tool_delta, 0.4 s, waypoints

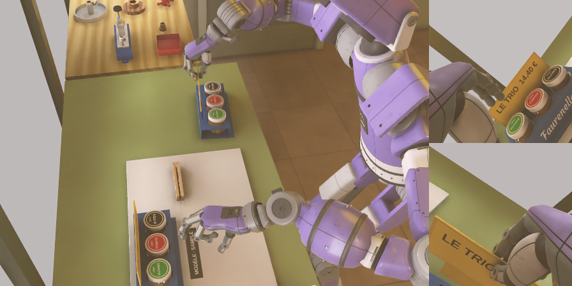R -47 880 1143, 0 100 -1, -99 -1 -11, 0, tips 15 40 123, 23 53 125, 6 53 125, -10 42 56. L -19 901 560, -40 91 -13, 90 37 -22, 76, tips 15 -1 125, 24 -92 125, 6 -93 126, -10 -40 66. Base. Camera 1069, 0 72 69, 100 -1 0

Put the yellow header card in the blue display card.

R485496516500499501500t502515494i499493497m499492496r500500500 L500500500500500500501t500501500i500500500m500500500r500500499 B500500500
